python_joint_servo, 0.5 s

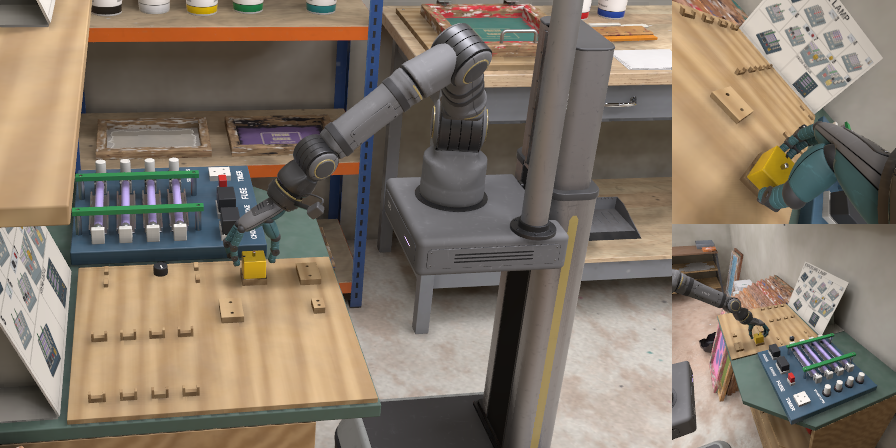R joints -77 36 -51 107 17 18 24, 492 233 53, 0 0 -100, 100 0 0, 50, tips 13 8 104, 17 71 105, 3 71 105. Torso joints 524. Base. Camera 682 1840 969, -18 -87 -46, -98 18 5
arm.servo_j([-1.336, 0.635, -0.895, 1.875, 0.297, 0.308, 0.423])
arm.gripper.move(0.050)
arm.move_thumb(0.013, 0.008, 0.104)
arm.move_index(0.017, 0.071, 0.105)
arm.move_middle(0.003, 0.071, 0.105)
torso.move(0.524)
base.move(0.000, 0.000, 0.000)

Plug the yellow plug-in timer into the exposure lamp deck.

arm.servo_j([-1.329, 0.639, -0.889, 1.872, 0.299, 0.305, 0.421])
arm.gripper.move(0.033)
arm.move_thumb(0.014, 0.022, 0.103)
arm.move_index(0.017, 0.062, 0.104)
arm.move_middle(0.003, 0.065, 0.104)
